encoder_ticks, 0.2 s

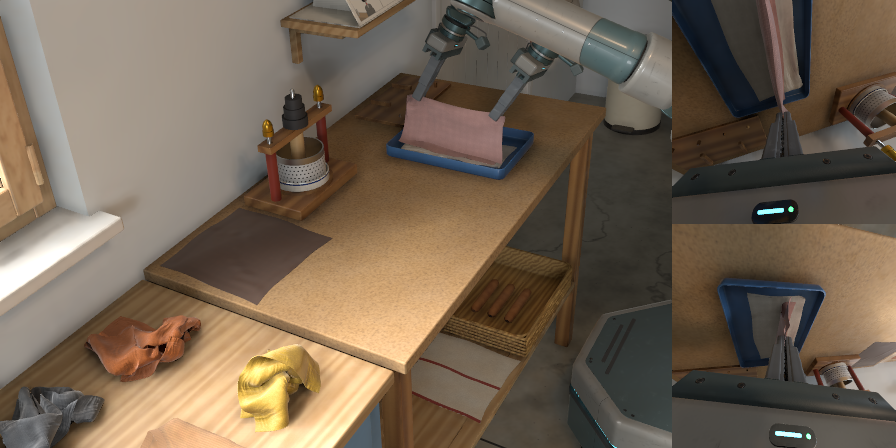R joints 106 9 -101 124 -116 76 -56, 517 100 117, 49 23 -84, -3 97 25, 2. L joints 116 14 -121 93 87 -72 75, 719 101 132, 40 23 -89, -2 97 24, 2. Torso joints 600. Base. Camera -176 1784 990, 48 -69 -54, -84 -53 -7
3249,2145,898,3462,731,2910,1412,2,3366,2210,670,3104,3041,1226,2899,2,600,0,0,2048

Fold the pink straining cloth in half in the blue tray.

3251,2139,895,3466,716,2917,1422,0,3374,2212,668,3117,3030,1225,2919,0,600,0,0,2048
